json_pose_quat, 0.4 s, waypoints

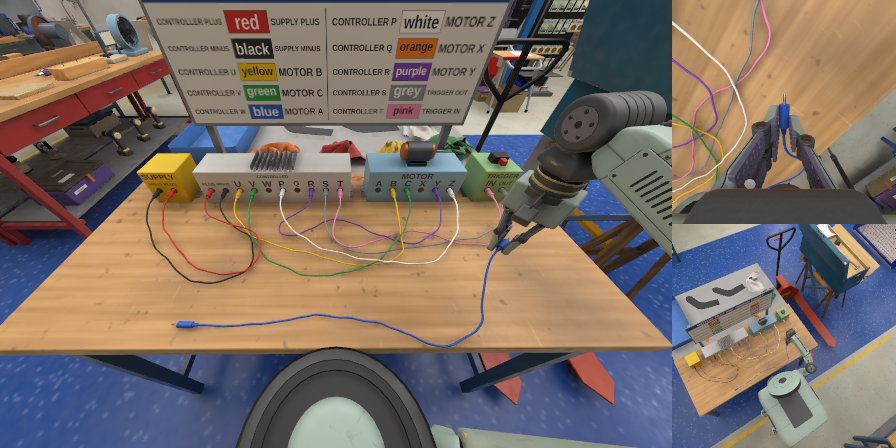R 528 -346 115, 1 -3 -100, -78 -62 1, 12. Base. Head 0 46. Camera 236 0 477, 69 0 -72, 0 -100 0
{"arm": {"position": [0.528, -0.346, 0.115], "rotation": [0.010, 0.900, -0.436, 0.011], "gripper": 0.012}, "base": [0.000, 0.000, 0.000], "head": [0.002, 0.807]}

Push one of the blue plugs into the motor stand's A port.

{"arm": {"position": [0.642, -0.227, 0.115], "rotation": [0.004, 0.978, -0.206, 0.014], "gripper": 0.000}, "head": [0.005, 0.805]}
